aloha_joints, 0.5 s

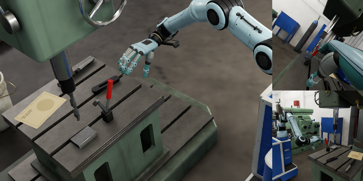R joints 102 52 15 61 72 92 -130, 326 -762 712, 65 1 -76, 76 1 65, 114, tips 18 -13 147, 25 124 148, 5 125 149, -15 125 145, -33 123 122. Camera 1199 276 1788, -48 -58 -66, -69 71 -12
[1.779, 0.914, 0.261, 1.066, 1.260, 1.599, -2.274, 1.00, 0.018, -0.013, 0.147, 0.025, 0.124, 0.148, 0.005, 0.125, 0.149, -0.015, 0.125, 0.145, -0.033, 0.123, 0.122]

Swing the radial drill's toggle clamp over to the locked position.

[1.724, 0.921, 0.281, 1.073, 1.294, 1.550, -2.293, 1.00, 0.018, -0.013, 0.147, 0.025, 0.124, 0.148, 0.005, 0.125, 0.149, -0.015, 0.125, 0.145, -0.033, 0.123, 0.122]
